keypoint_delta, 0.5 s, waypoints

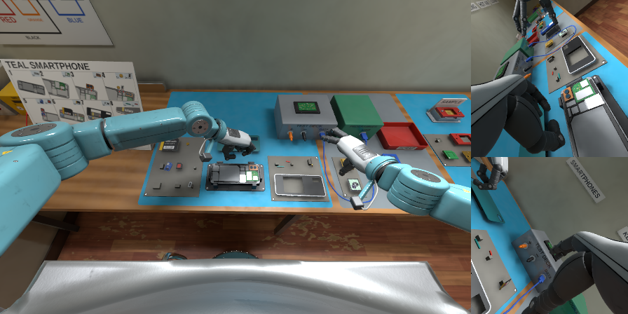R 295 460 296, 6 90 44, -36 -39 85, 96, tips 15 -12 123, 21 106 124, 4 106 125. L 12 525 329, 2 100 -2, -96 2 -29, 10, tips 17 -28 107, 18 -64 108, 6 -44 74. Base. Head 0 58. Camera 587, 0 85 53, 100 0 0

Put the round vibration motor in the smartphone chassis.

R500499501500501499500501499 L409500537512500499492500513t501496498i501506498m500500497 B500500500 E500499
